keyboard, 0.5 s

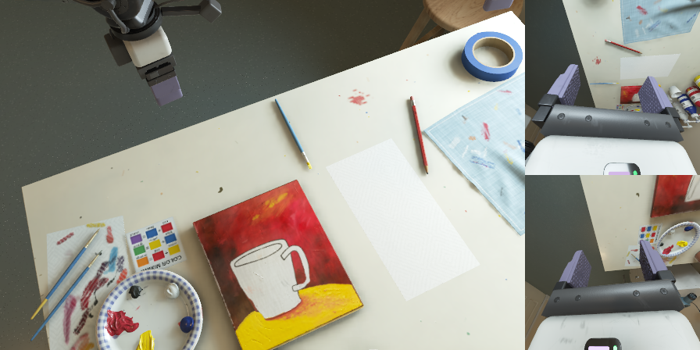R -199 586 498, 3 100 -3, 44 -4 -90, 78. L 292 541 615, -4 100 -5, 19 -4 -98, 94. Camera 831, -6 88 48, 100 7 0

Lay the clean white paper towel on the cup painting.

R> d62 f26 s22 k9 q43 j2 x25
